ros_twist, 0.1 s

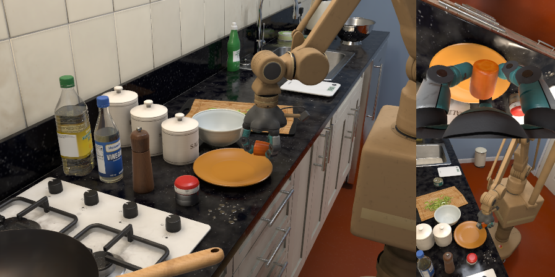R 397 282 102, 0 1 -100, 14 99 1, 40, tips 0 -30 120, 25 14 119, -28 16 119. Camera 28 1304 635, 42 -80 -43, -89 -46 -1

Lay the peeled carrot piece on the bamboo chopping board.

twist: {linear: {x: 0.063, y: -0.229, z: -0.002}, angular: {x: 0.00, y: 0.00, z: 0.00}}
gripper: {position: 0.026}
thumb: {thumb_x: 0.000, thumb_y: 0.000, thumb_z: 0.000}
index: {index_x: 0.000, index_y: 0.000, index_z: 0.000}
middle: {middle_x: 0.000, middle_y: 0.000, middle_z: 0.000}
